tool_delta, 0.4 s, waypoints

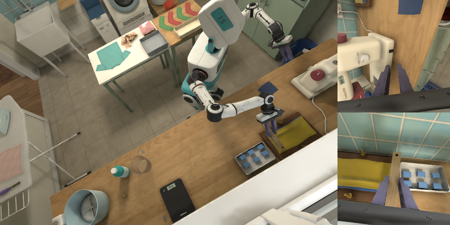R 451 1096 281, 26 77 -59, -91 0 -41, 27. L 693 1095 836, 54 70 -46, -53 71 46, 20. Base. Camera 1230, -17 90 39, 98 18 0

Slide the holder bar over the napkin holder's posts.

R500503500500500500486 L502499501500500500500 B500500530
